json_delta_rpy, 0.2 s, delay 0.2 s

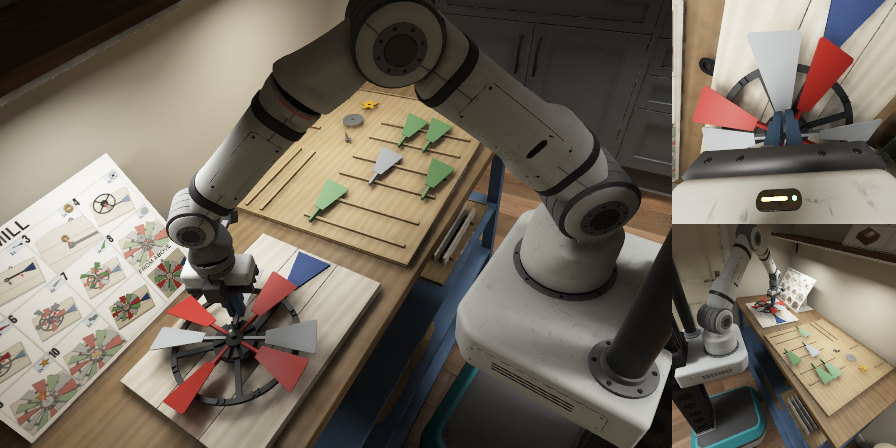R 482 393 76, 0 1 -100, -83 -56 -1, 5. Base. Camera -30 615 744, 51 -50 -70, -78 -61 -13

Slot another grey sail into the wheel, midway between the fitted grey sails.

{"arm": {"position": {"x": -0.3, "y": -0.8, "z": -1.3}, "grip": 0.00}}
